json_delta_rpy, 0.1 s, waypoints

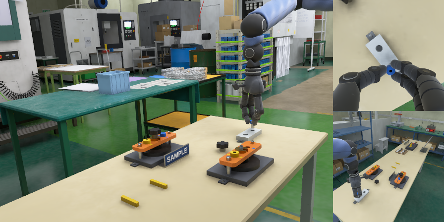R 548 -442 67, 0 0 -100, 21 -98 0, 8, tips 0 -15 174, 15 14 176, -15 17 177. Base. Camera 833 729 417, 5 -97 -25, -100 -3 -6

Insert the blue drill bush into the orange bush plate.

{"arm": {"position": {"x": 4.2, "y": 12.4, "z": 18.1}, "rotation": {"roll": -0.5, "pitch": 0.0, "yaw": -0.6}, "grip": 0.00, "thumb": {"thumb_x": 0.0, "thumb_y": 14.2, "thumb_z": -6.3}, "index": {"index_x": 0.0, "index_y": -9.2, "index_z": -4.1}, "middle": {"middle_x": 0.0, "middle_y": -14.9, "middle_z": -6.0}}, "base": {"forward": 0.3, "left": 0.5, "turn_left": 0.0}}
